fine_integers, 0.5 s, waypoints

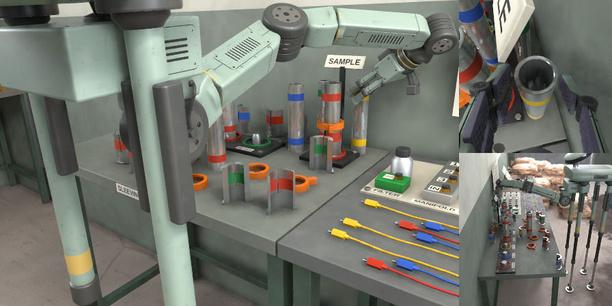R 876 -59 162, 16 75 -64, 98 -21 0, 57. Base. Camera -200 -517 412, 70 62 -34, 65 -76 -5
87603,-5909,16241,-18983,-15395,-8839,5663,0,0,0

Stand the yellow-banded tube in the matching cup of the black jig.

87778,-5498,15841,-19054,-15389,-8858,2360,4,11,-1
